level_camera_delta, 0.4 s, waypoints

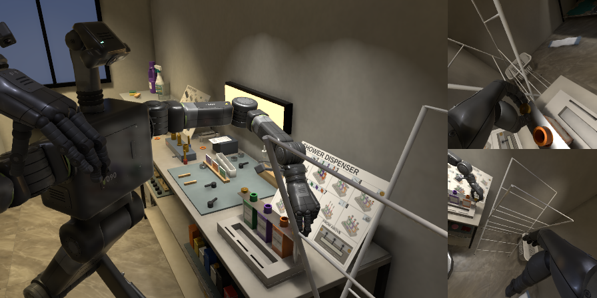R -227 188 413, 0 100 0, 100 0 -1, 96, tips 15 -12 123, 21 106 124, 4 106 125, -13 107 122, -28 104 102. L 197 580 807, 0 100 0, -23 0 97, 18, tips 16 -31 124, 24 -65 125, 6 -63 125, -10 -41 57, -22 -41 52. Base. Camera 736, -1 37 93, 100 2 0

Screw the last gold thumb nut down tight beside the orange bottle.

R501500500t500500500 L500500500500579500485t500485496i499508498m501506498r500498499l500500500 B500500500
